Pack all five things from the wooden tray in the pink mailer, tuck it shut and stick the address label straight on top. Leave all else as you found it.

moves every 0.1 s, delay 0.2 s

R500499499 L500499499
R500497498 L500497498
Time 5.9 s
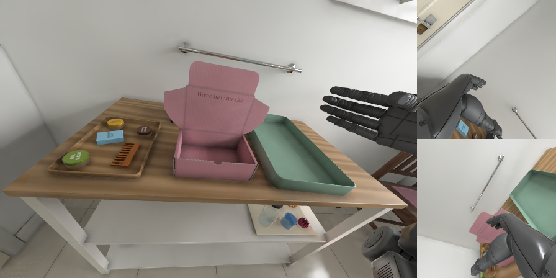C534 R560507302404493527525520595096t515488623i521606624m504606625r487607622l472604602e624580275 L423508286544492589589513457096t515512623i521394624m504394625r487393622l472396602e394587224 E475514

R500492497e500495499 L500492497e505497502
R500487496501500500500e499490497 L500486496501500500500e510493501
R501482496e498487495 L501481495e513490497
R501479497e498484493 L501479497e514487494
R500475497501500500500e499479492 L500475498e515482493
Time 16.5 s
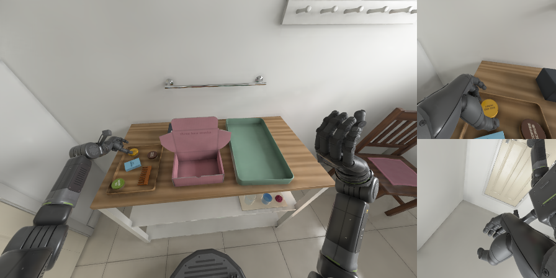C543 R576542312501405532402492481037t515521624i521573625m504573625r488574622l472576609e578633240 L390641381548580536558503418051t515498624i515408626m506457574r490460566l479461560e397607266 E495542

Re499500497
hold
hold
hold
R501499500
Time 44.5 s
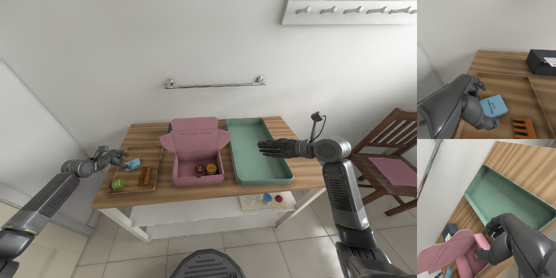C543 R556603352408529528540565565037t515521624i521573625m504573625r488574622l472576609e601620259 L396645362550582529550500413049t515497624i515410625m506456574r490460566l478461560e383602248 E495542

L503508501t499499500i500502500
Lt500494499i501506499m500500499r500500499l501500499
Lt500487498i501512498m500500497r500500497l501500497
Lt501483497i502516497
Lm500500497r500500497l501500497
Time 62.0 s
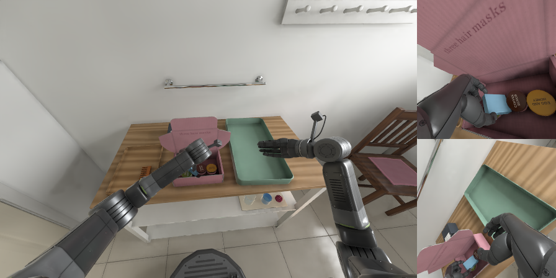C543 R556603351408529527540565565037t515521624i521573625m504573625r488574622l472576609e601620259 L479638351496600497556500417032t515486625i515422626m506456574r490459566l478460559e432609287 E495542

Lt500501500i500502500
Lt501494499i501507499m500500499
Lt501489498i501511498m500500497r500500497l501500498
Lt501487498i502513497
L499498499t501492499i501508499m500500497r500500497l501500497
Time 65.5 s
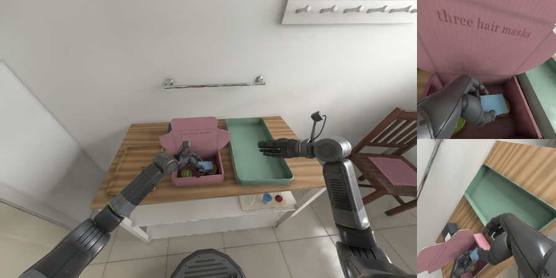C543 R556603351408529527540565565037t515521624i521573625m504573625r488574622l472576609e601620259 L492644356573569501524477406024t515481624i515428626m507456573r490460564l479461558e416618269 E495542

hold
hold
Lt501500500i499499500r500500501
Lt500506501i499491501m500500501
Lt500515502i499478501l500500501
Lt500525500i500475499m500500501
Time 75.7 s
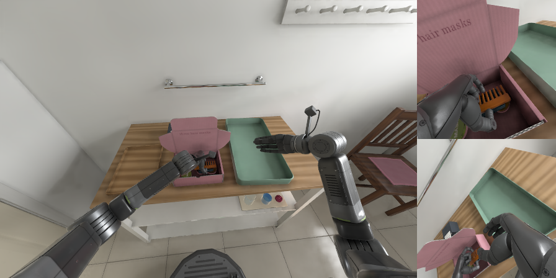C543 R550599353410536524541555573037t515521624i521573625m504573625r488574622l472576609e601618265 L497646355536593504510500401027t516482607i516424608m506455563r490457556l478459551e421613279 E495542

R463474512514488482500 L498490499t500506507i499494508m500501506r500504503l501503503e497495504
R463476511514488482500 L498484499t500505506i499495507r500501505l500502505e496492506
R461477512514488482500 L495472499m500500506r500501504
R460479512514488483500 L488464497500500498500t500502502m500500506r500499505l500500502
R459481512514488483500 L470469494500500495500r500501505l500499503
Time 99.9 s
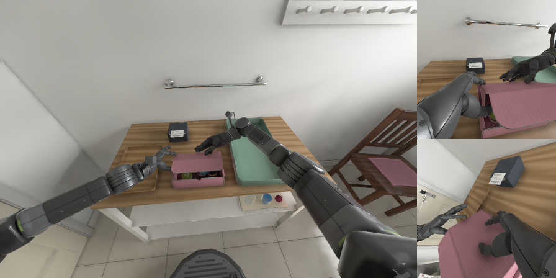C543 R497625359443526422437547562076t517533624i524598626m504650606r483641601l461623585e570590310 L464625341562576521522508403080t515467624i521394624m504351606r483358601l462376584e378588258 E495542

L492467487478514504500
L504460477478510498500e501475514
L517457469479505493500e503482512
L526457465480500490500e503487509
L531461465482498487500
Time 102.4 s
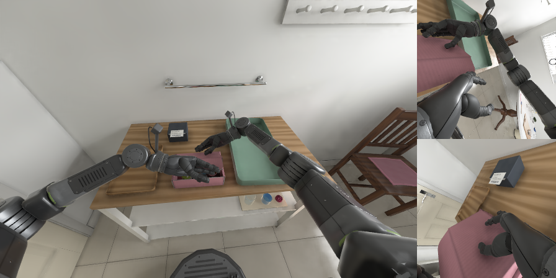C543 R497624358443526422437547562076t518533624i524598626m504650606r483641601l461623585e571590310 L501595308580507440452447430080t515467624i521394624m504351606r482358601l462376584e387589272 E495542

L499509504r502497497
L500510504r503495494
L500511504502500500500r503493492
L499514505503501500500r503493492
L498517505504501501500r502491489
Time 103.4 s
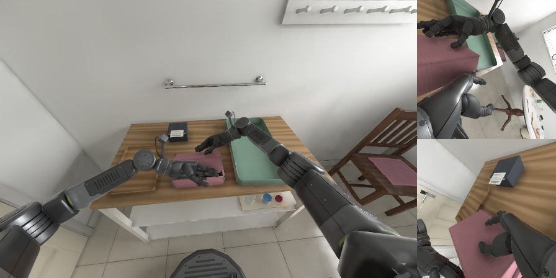C543 R497624359443526422437547562074t518535624i524598626m504650606r483641601l461623585e570590310 L500610312577512437449452429080t515467624i521394624m504351606r485356598l462376584e391596272 E495542

L492516503516504502500r495501502
L491513501516504502500r495502502
L491513500516505501500r498500499
L491513499516505501500m499500501r500496495e497501495
L491512499516505501500m499499500r504496494l499500500
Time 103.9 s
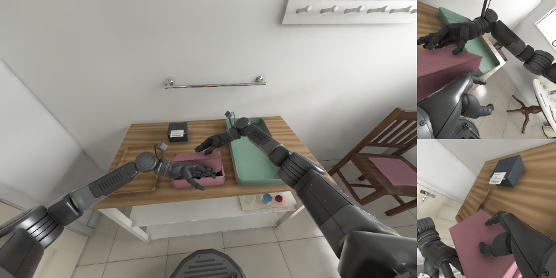C543 R497625358443526422437547562074t517535624i524598626m504650606r483641601l461623585e571590310 L497620314571530436444470423080t515467624i521394624m505351606r480361604l462377585e393599271 E495542

L492509499514504501500r506495494
L493507499511503501500r507494493
Lr505492491
L499499500503500500500r500493493
Lr493496496
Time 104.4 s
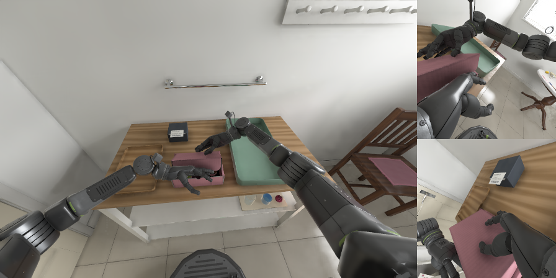C543 R497625359443526422437547562074t517535624i524598626m504650606r483641601l461623585e571590310 L493626313565546439437487423080t515467624i521394624m504350606r488358600l461377585e392600268 E495542

Lr489499499
R500500498501500500500 Lr489502501
R500501497504500500500 L500499500r489504503
R501502495507500501500 L499499499r492505504
R501503494509500501500 Lr498502503
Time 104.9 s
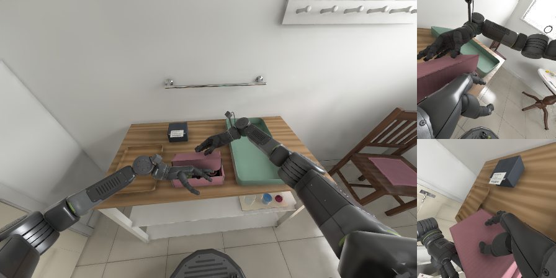C543 R497625358443527423437546563074t517535624i524598626m504650606r483641601l461623585e571590310 L493626313565547440437488423080t515467624i521394624m504350606r480358600l461377585e392600268 E495542

R501505493510500501500e515504494 L500498499r506499501l501499499
R500505493510500501500e515504493 L501498499r510498498l502498498
R500506492510500500500 L500498498r506496496l502497496
R499507492510499500500 Lr502495495l503495494
R499508491510499500500 L500495498l504494492
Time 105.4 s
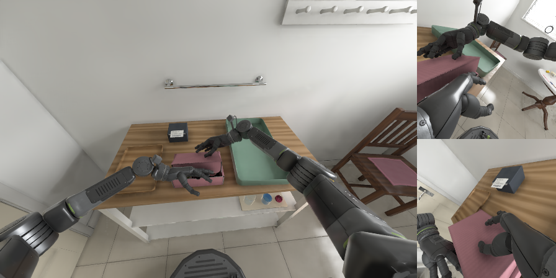C543 R497627357442539428436534569074t520535623i524598626m504650606r483641601l461623585e578592307 L492627313565546440438487423080t515467624i521394624m504350606r483360604l461378587e391600267 E495542

R499510491510500501500 L499492493r499496496l505493491
R499512491511500500500 L494487490504499500500r499497496l507493491
R500513491513500500500 L482481495510497502500r499496495l507494493
R500516490514500500500 L470477507517494504500l508496495
R500516491514500500500 L462480521521492505500l506499498
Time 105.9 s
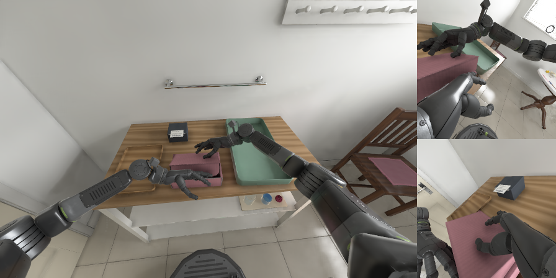C543 R497628355441550437436519575071t531538621i524598626m504650606r483641601l461623585e583595303 L491625308565546440439486422080t515467624i521394624m504350606r483356599l459376584e389600265 E495542

R500517491514499499500 L459484532522490506500r498496495l497500499
R499519492514499499500 L457486538523489507500r495496495l491501501
R500522491513499499500 L457486540522488507500r492496495e483480485
R500510497512500501500 L462488532520490506500r498500499l494502503e486483486
R502507497510500501500 L466488526518491505500r502502502l499501502
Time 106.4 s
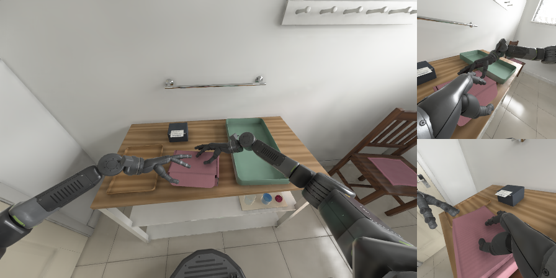C543 R497635353441564451436499577070t520539623i524598626m504650606r483641601l461623585e589600298 L470617323565570472452510413080t515467624i521394624m504350606r481354597l463375583e378590256 E495542

L476492518513493504500r503503503l501501501
R501505497 L486495512508496503500r503503503l502499499
L494498506l501499499
Ll501500500
L501500499500500500500l501500500
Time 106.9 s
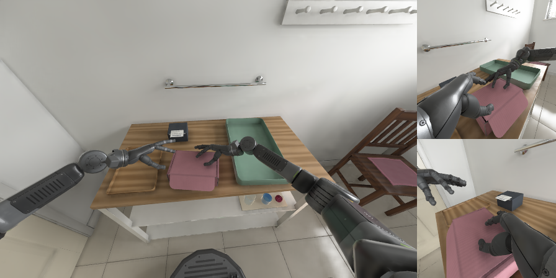C543 R497636353439568459436489576070t522539622i524598626m504650606r483641601l461623585e591602295 L457614335562579497461528412080t515467624i521394624m504350606r482358600l461377585e373584251 E495542

L501499499
L501499498499500500500l500501500
L503498494495501498500l500501501
R500504498499500499500 L506497487490502497500
R500502499496500499500 L509496481485502495500
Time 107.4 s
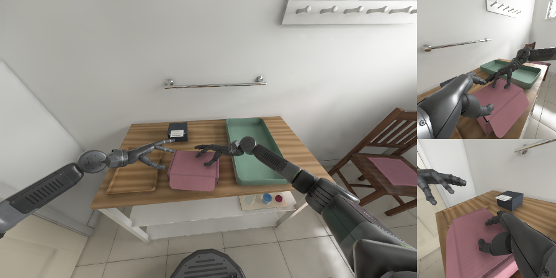C543 R497636353439568459436489576070t522539622i524598626m504650606r483641601l461623585e591602295 L457614334562578497461527412080t515467624i521394624m504350606r483358600l462377585e373584251 E495542

R500499500492499500500 L510496478482503494500
R500496501489499500500 L511496476480504494500
R499493502487500499500 L512496476480504494500
R496492502486500497500 L513497475480503494500
R492490503486499495500 L513498476480503493500
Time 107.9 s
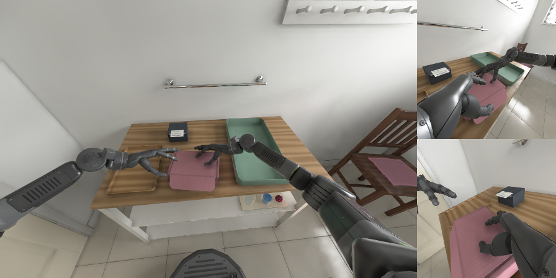C543 R497635353440564452436497576072t518537623i524598626m504650606r483641601l461623585e589601296 L461612324568569474458507409080t515467624i521394624m504350606r483358600l462377585e373583251 E495542

R490490502487498493500e483483519 L513499478480504493500
R491491502487498494500e482483518 L514500480480504494500
R493492503487498496500 L515501481480504494500
R496492504487499498500 L517503482480503494500
R499491504488500499500 L518504483480503494500
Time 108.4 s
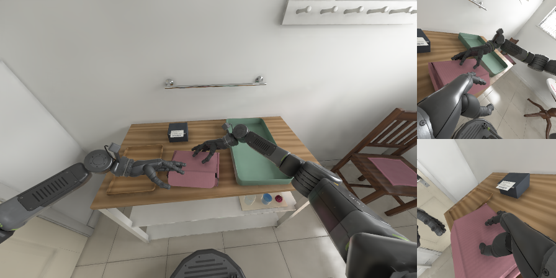C543 R493631353446554435435523573076t515533624i524598626m504650606r483641601l461623585e582595305 L468611311572545448452479415080t515467624i521394624m504350606r483358600l462377585e375585253 E495542

R501492504488500500500 L518504485481503494500
R501493504488500501500 L515503488485503495500
R501494505489500501500r500499501 L511503492489502496500
R501495504491500501500r500498503 L506501496
R500495502493499500500r500497504
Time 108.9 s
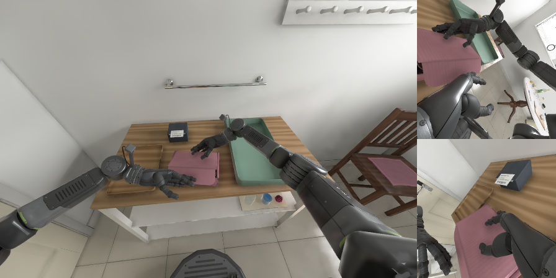C543 R492627356447537423435541564076t515533624i524598626m504650606r483642600l461623585e572591309 L477612302572514432443457430080t515467624i521394624m504350606r483358600l462377585e379591256 E495542

R500497500496499500500r500497504
Rr500496504 L500499499
R501499499r500498501
Rr499504495
Rr499504495
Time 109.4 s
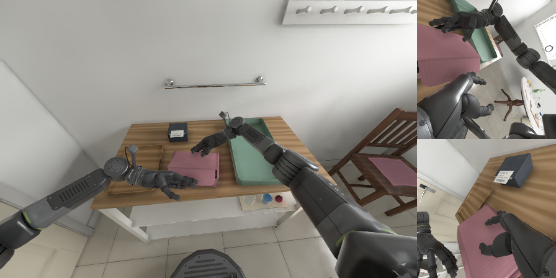C543 R492625357448530420434546560076t515533624i524598626m504650606r483640603l461623585e566589311 L478612302572512432442456431080t515467624i521394624m504350606r483358600l462377585e380593256 E495542

Rr500504496 L501501498501500500500
R501498497r501500500 L500505496505501500500e498498499
R500497496r501498502 L499509494510502500500
R500498496 L499512493515503501500
R501498497 L499515491517503501500
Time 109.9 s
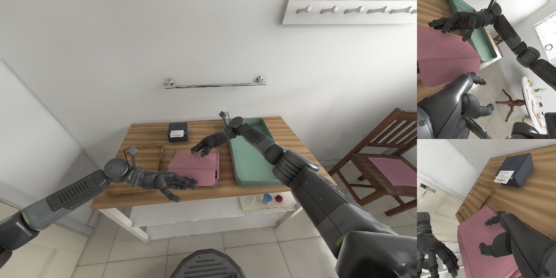C543 R492625357448530420434546560076t515533624i524598626m504650606r483644599l461623585e567589311 L478614301572515432442459430080t515467624i521394624m504350606r483358600l462377585e379592256 E495542

L499517490518503500500
R501499498r500499502 L498517490518503500500
Rr499498503 L498516490518503500500
Rr499497504 L499515492517503501500
L500512498513502501500
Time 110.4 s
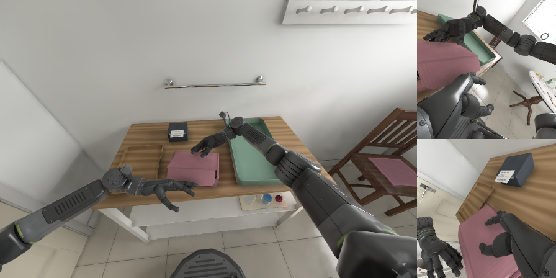C543 R492625356448530420434546560076t515533624i524598626m504650606r483643600l461623585e568590311 L476623297568537436438482424080t515467624i521394624m504350606r483358600l462377585e378594251 E495542

Rr499501498 L501508505508501500500
Rr498504495 L501502509504501500500
Rr499504495 L502497510
Rr499504495 L501494511500500500500r499499500
Rr500504495 L501494510r499500501
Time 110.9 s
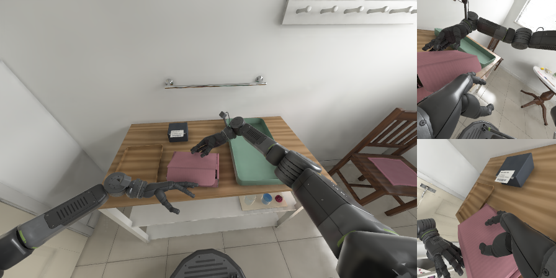C543 R492625356448530420434546560076t515533624i524598626m504650606r482643601l461623585e568590311 L476628298565548441435495424080t515467624i521394624m504350606r483359601l462377585e379596249 E495542

Rr501504494 L501496510r498499500
L502497510r498498497
Rr500501498l501500500 L502497510r498495494
Rl501500501 L501498508r499496495
Rl502498503 L501498504r500495495
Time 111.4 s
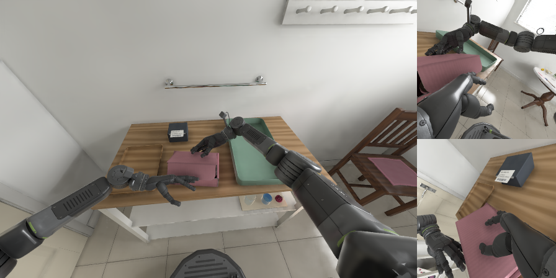C543 R492625356448530420434546560076t515533624i524598626m504650606r483645598l461623585e568590311 L476627304565547441435495424080t515467624i521394624m504350606r482360604l462377585e381597253 E495542

Rr499504494l501499502 Lr501495495
Rl500499501 Lr502495495
Rl499501499 Lr502496495
Rr500503496l497503496 Lr501496495
Rr500502498l497503496 Lr499496495
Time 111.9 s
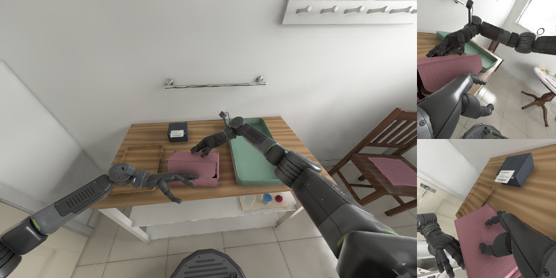C543 R492625356448530420434546560076t515533624i524598626m504650606r482646597l462623586e568590311 L477626306566547441435495424080t515467624i521394624m504350606r484358602l462377585e382597254 E495542

Rr500501499l498503496 L500499500r498496495
Rr500499501l500501498 Lr497496495
Rr500498503l501500500 L501499502r496496494
L502500505r496497495
Rr501497503l500502497 L502501508r497498497
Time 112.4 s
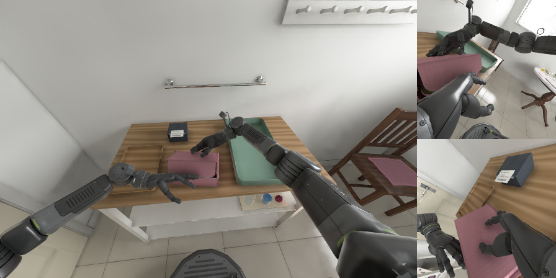C543 R492625356448530420434546560075t516534624i524598626m504650606r482647596l460626582e568590311 L476626306565547441435495424080t515467624i521394624m504350606r483357600l462377585e382597254 E495542

Rm500499500r500498502l500503495 L502501510r500499499
Rm500500499 L502501511501499500500r504499500
Rm500499500r501497503l499501498 L502500511r507501502
Rl499501499 L502499509r509501502
R501501497503500500500m500500501r501496504 L501498505r509498499
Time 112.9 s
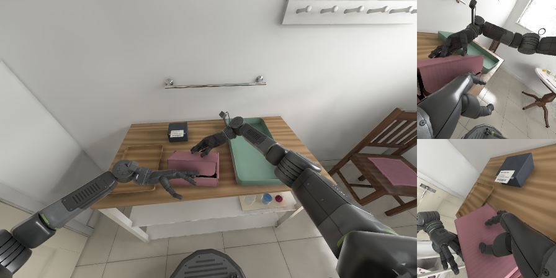C543 R492625356448530420434546560075t516533624i524598626m504649606r482644598l461626582e568589311 L477627310566547441436494424080t515467624i521394624m504350606r480360602l462377585e384599257 E495542

R500502495506500500500m500501500r501495505l500500499 L501498502r506494495l500499499
R500504493508500499500r501494506l500499502 Lm501500500r499492491l500498497
R500505492509500499500 Lm501500499r490496495l501497496
R500505492509499500500 Lr488496495l502496495
R500506492509499500500 Lr488496495l504495494
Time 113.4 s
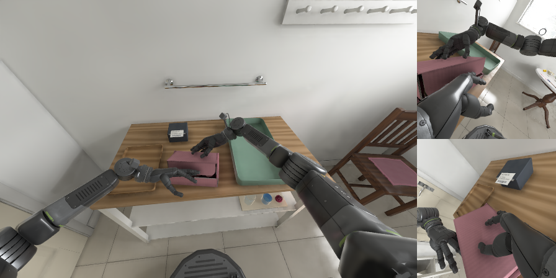C543 R492625355448536423435542563076t518533624i524598626m504650606r483642601l461625582e572591309 L477628312566547441436494424080t515467624i521394624m504350606r491359602l461378586e385599259 E495542

R499508492509500499500r500502498l501499502 Lr488497495l508495494
R499509492509500499500r500504496 Lr489497495l508496495
R499509492508500499500l500499500 Lr492496495l509498498
R499509492507500499500r500501499l499501498 Lr501495495l509499500
Rr500499501l499502497 Lr509495495l510500502
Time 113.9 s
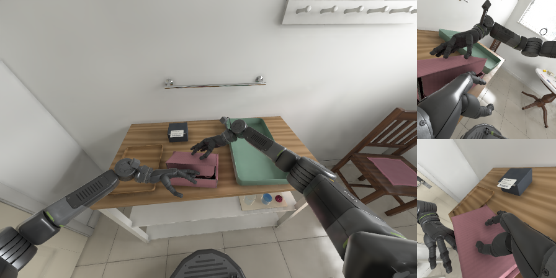C543 R492627354448548430435530569077t526533624i524598626m504650606r483642600l462624585e578593307 L477629312566546440436492424080t515467624i521394624m505351605r475360603l457376583e385599259 E495542

Rl499503496 Lr511495494l510501503
Rl499503496 Lm499499500r511495494l510503504
Lm498500501r511496494l510501502
Rl500500499 Lm497500501r507493492l509497497
R499507496500499499500l500499501 L502494501504499499500m496498498r501491489l508496495
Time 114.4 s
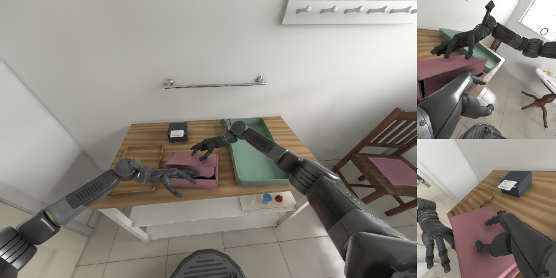C543 R492628353448551432435528571077t527532623i524598626m504650606r483642601l461625583e580593306 L477629312566546440436491423079t515467624i521394624m505352607r486361604l459379587e385599259 E495542

R498506496498499499500l501498502 L504492500502497500500m497496496r491490489l508495494
R498504496495499499500l501498502e495497503 L505491499500494500500m497495494r488492491l508496494e494493497
R497502497493500499500 L505491500499492500500m499496494r488495494
R497501497493500499500 L504492500498490501500m500496494r489497496l509499499
R498497498494500500500 L504495497497490502500m503497495r491501500l502501502
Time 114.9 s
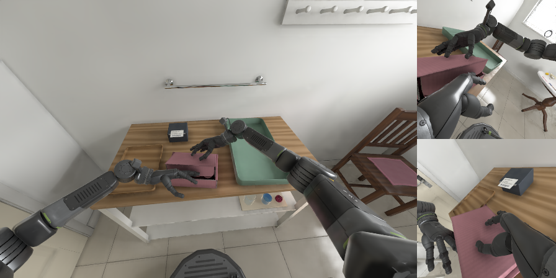C543 R492627353449547428434532568076t524534624i524598626m504650606r483642601l462623585e578593307 L478627311569544442441488420080t515467624i521394624m502350605r486357599l459375582e384598258 E495542

R499496499494499501500r500498501 L504495497496490502500m505497497r496505505l497502503
R499497499r500496503 L505495497496491503500m505497498r502504505l496502503
Rr500494506l500500501 L504496497497494505500m504501502r507503505
Rr501493508l501498503 L503497498500499508500m499501502r507499500
Rr501495506l500500501 L501499499502503511500m495499500
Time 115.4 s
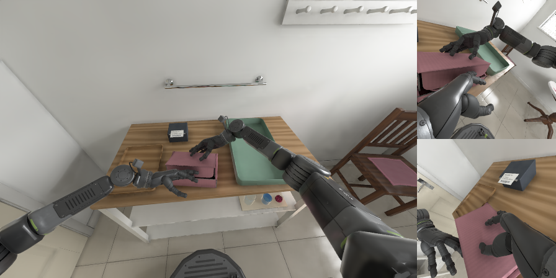C543 R491627353449540424434538565076t516534624i524598626m504650606r482643598l462623585e574592308 L481625311575542450453481414080t515467624i521394624m507351606r476360601l463376584e381595256 E495542

Rr502495506 L501500499503505513500m490497498r503496496
Rr502494506l499501498 L500500499503506513500m488494493r502494493
Rr503493507l499501498 L500499499503505511500m488494492r501493492
Rr502494506l499502497 L500499500502504509500m493496494r500493492
Rr501496504l499503496 L500499500m501496494r498495494
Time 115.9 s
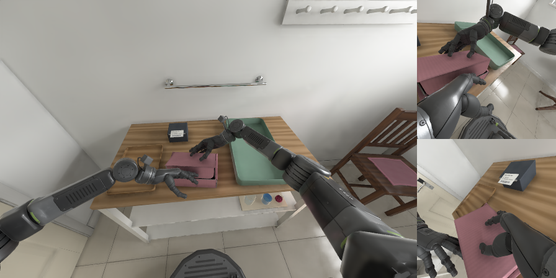C543 R491627353449541424434538565076t515533624i524598626m504650606r483642601l462623586e574592308 L481625310562558447453473416079t515467624i521394624m500352608r484358600l462377585e380590261 E495542

Rr500498501 Lm509496495r498498498
Rr499501498l499503496 Lm512498497r497501502
Rr499502497l500501498 Lm512499499r496505506
R500499498500500500500r499500499 Lm511501502r496508508
R501501498503500499500r499498501l501498502 L500500500m506505506r498504503
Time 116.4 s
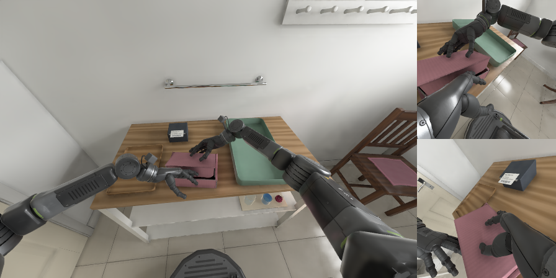C543 R491627353449540424434538565076t515533624i524598626m504650606r483642600l461625583e574592308 L480625310557562446452471417081t515467624i521394624m504349603r483355598l462377585e381589264 E495542

R501503496505500499500r500496504l501498503 L501501499m499505506r501500499
R501503495506500500500r501496505 Lm489502503r504495494
R500504495507500500500r502496505l500499501 L501500498m490498498r507492491
R499505494507500500500r502496505 L501500498m495496496r508489488
R499506493507499499500r503496505 L500500497r507490489
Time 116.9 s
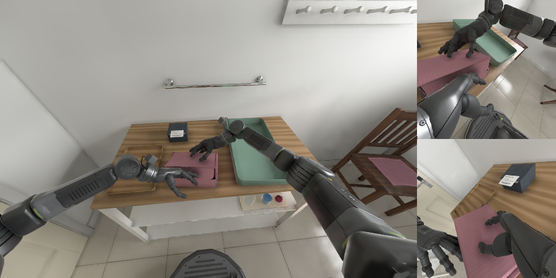C543 R491627352449546427434534567075t519534624i524598626m504650606r482642601l462624585e577592307 L480626310557562446453471417078t515467624i521394624m506354611r482363604l462377585e381589264 E495542

R498508492507499499500r503497503 Lm501495495r503492492
R497509492506500499500 L500499499m501496495r498495495
Rr498504496 Lr492497498
Rr495506493 L500499500m501497496r489498498
Rr496505494 Lr489499499
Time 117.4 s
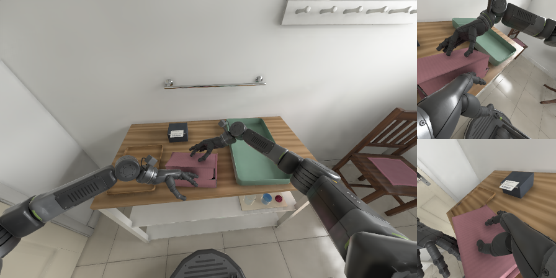C543 R491628352449554433435526571073t525536623i524598626m504650606r485638605l462623585e580593306 L480626309557562446453471417080t515467624i521394624m504351606r488357600l462377585e381589264 E495542

Rr499501499 Lr489500498
Rr501499501 L499499501m500498499r492498496
L499496501501500501500m500499500r496496495
R498507495500499499500r501499501 L498494501m499500501r504495494
R498506496497499499500 L498493501m499500500r510494493
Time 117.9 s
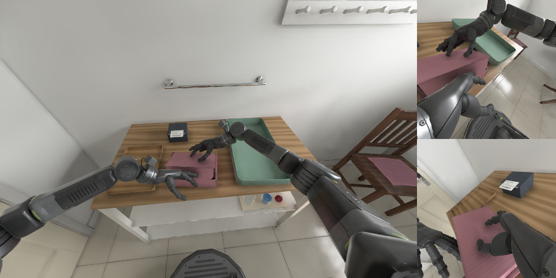C543 R491628352449554433435526571073t525537623i524598626m504650606r482642600l462623585e580593306 L480626308557562446452471417080t515467624i521394624m505350606r476360602l462377585e381589263 E495542

R498504497495499499500 L498493501501500500500m499501500r511495494
R498502499493500500500 L499495500r511496495
R498500500493500500500 L500496500r509497497
R499499502492500500500 L501497500r503501502
R500497502492500500500r500499501 L501497500r495504506
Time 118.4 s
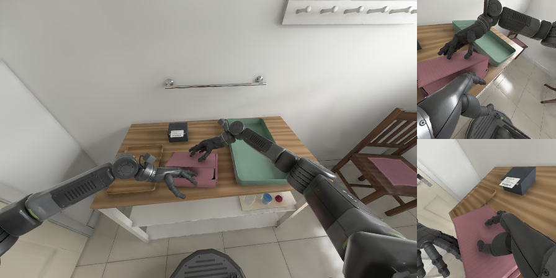C543 R490628352449549429434531568074t523536623i524598626m504650606r483642600l462623585e578593307 L480624309556563447452472417080t515467624i521394624m504351606r487357599l462377585e380588264 E495542

R501496502493500500500 L501497500r489505506
R501495502495499500500r500497503 L501498501m500498499
R500496501497499501500r500496504 L501498503m501498499r489501500
Rr500495504 L501498504m502497498r491497495
Rr501494505 L501498505m502494494r496496495
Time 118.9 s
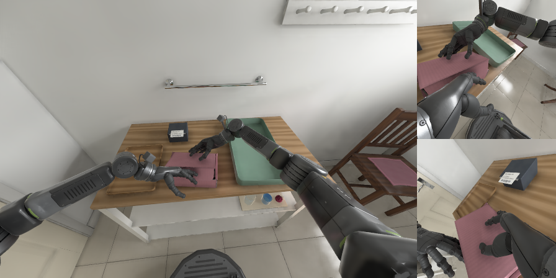C543 R490626353450539423434540563076t515533624i524598626m504650606r483643600l462623585e573592309 L480623309556563447452472417079t515467624i521394624m504353608r481362606l462377585e381587264 E495542

Rr501494505 L501499505m502492491r503495495
Rr502494506 Lm501493492r510493492
Rr503495506 Lm498495494r510493492
Rr503496505 L500499501m494496494r510493492
Rr504496505 Lm491497494r508496495
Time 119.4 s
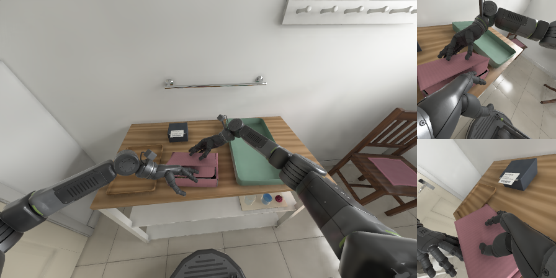C543 R490626353449538423433539563076t515533624i524598626m504650606r482642600l462623585e572591309 L480623311556563446452472417080t515467624i521394624m508350605r483358600l462377585e381588265 E495542

Lm490499497r503499500
Rr503494506 Lm491500499r496503504
R500500497r502496504 Lm494503504r489505506
R500500496501500500500r501499501 L499501500m498504506r490507508
R500501495503500500500r500501499 L499504500m504504506r492504503
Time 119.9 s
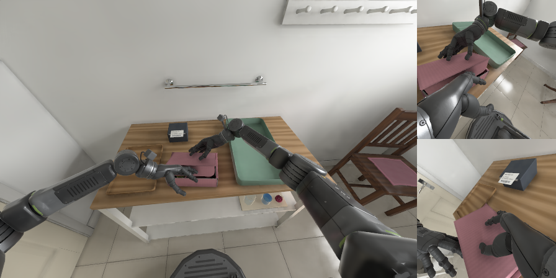C543 R490626354449538423434540564076t516533624i524598626m504650606r484642601l462623585e572591309 L480623311556563446452472417080t515467624i521394624m500351605r487357600l462377585e381588265 E495542

R500502495505499500500r499502497 L500505499m509502503r496500499
R501502496506499500500r498503495 L501506499m511497497r500496495l499500500
R500503495506500500500 L501506499m504495495r506494494l498499499
R500504495505500500500r500498502 L500506499m498496495r509492491l498499499
R500505495505500499500r501496505 L500505499m495497497r510490489l498499499
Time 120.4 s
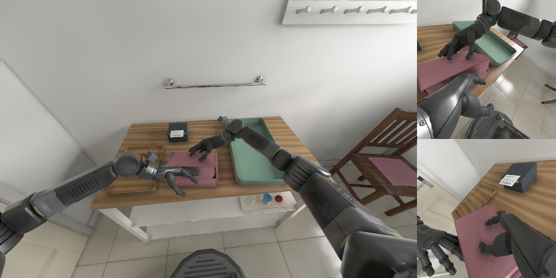C543 R490627353449544426434535566075t517534624i524598626m504650606r482645596l462623585e574592308 L480625311556563447452472417078t515467624i521394624m509354610r480363605l462377585e382588265 E495542

R499506495504500499500 L500504500m491496495r508489488
Lm490495493r503491490l500500499
Lm489494492r495492491l501501500
Lm492493492r488493491l501500500
Rr500499501 Lm496494494r488495493
